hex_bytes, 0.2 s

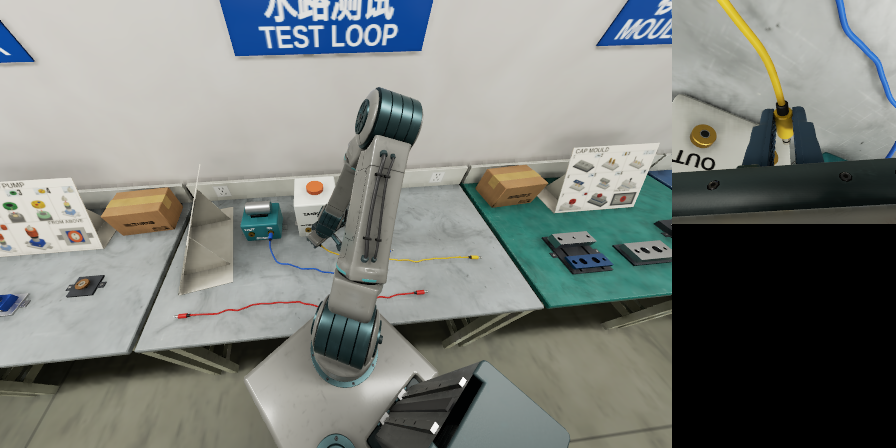R -70 726 515, -25 94 23, -69 -1 -72, 14. Base. Head -42 50. Camera 805, 0 77 64, 100 0 0

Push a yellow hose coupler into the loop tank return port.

77482782F8B87FE997FFF800800800800800
